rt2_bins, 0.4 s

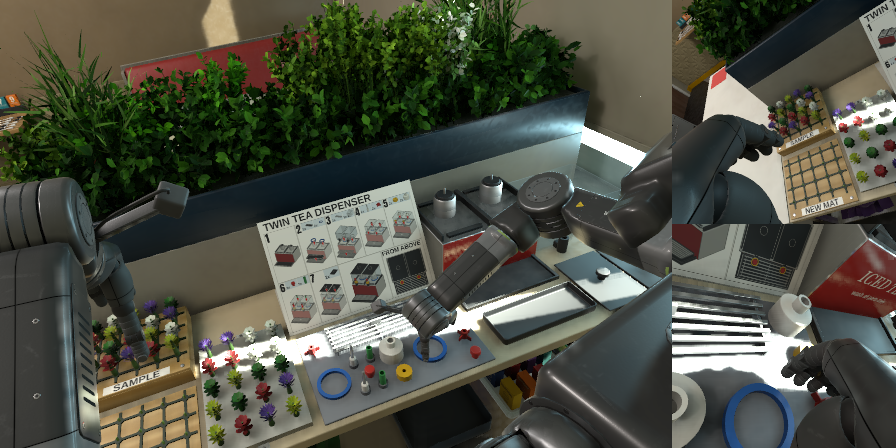R 453 -50 845, 1 0 -100, 62 -79 1, 85, tips 15 -4 124, 21 97 126, 4 97 125, -12 98 122, -27 96 106. L 378 464 1313, 0 0 -100, -100 0 0, 96, tips 15 12 123, 21 -106 124, 4 -106 125, -13 -107 122, -28 -104 102. Base. Camera -88 405 1670, 74 -36 -56, -51 -85 -13

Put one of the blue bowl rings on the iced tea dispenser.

0 128 129 122 128 128 128 27 128 128 128 128 128 128 128 128 128 128 128 128 128 128 128 128 128 128 128 128 128 0 128 128 128 128 128 128 128 128 128 128 128 128 128 128 128 128 128 128
